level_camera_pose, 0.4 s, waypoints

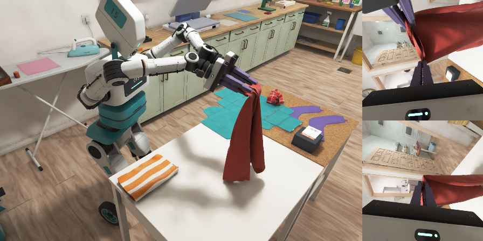R 281 491 885, 89 32 -34, -32 95 6, 9. L 337 511 998, 81 30 -49, -27 95 14, 4. Base. Camera 1099, 2 59 81, 100 -3 0
R570623471589532466468595506009 L584628499581530451473595514004 B500500500

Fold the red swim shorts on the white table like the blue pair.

R563627476586540467461592509005 L578631504578539452465592517000
